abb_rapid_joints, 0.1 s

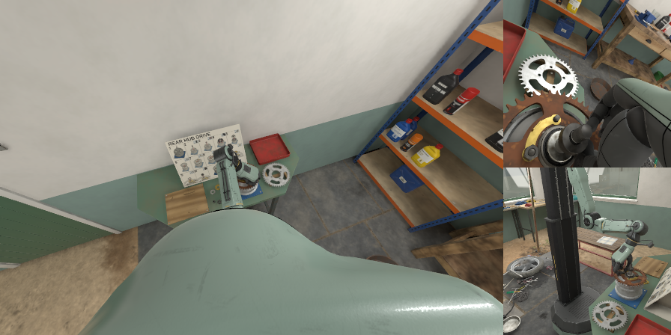R joints 1 15 85 -32 -109 101, 545 -110 141, 3 8 -100, -35 -93 -9, 3, tips 22 40 129, 24 72 131, 8 52 89, -13 49 80. Torso joints 826. Base. Head -14 58. Camera 98 -17 992, 52 -13 -85, -24 -97 0
MoveAbsJ [0.9,14.8,85.3,-31.8,-108.9,101.3], vmax, fine, tool0;
g_MoveTo 3.1;
Set_thumb [22.3,40.1,129.0];
Set_index [24.2,72.4,130.7];
Set_middle [8.2,52.2,89.3];
Set_ring [-13.3,48.5,79.6];
Set_torso [826.4];
Set_base [0.0,0.0,0.0];
Set_head [-13.9,57.7];

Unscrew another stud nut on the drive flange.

MoveAbsJ [0.8,14.6,85.5,-32.0,-108.5,100.4], vmax, fine, tool0;
g_MoveTo 0.4;
Set_thumb [22.3,44.3,128.2];
Set_index [24.2,68.2,130.6];
Set_middle [8.2,52.3,88.6];
Set_ring [-13.3,48.5,79.8];
